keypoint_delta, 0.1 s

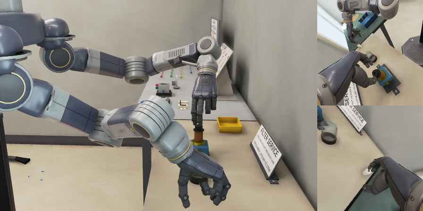R 91 411 651, 0 100 0, 96 0 28, 52, tips 15 13 124, 24 80 125, 6 80 125, -10 40 66, -21 39 60. L 127 345 1016, 0 100 0, 24 0 97, 39, tips 15 -20 125, 23 -74 126, 6 -73 125, -10 -40 66, -21 -39 59. Base. Camera 491, 0 28 96, 100 1 0

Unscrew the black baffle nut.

R500500500496500498505501501t500500500i500500500m500500500r500500500l501500500 L500503500499499496502499505t501498500i500501499m500501500r500500500l500500500 B500500500
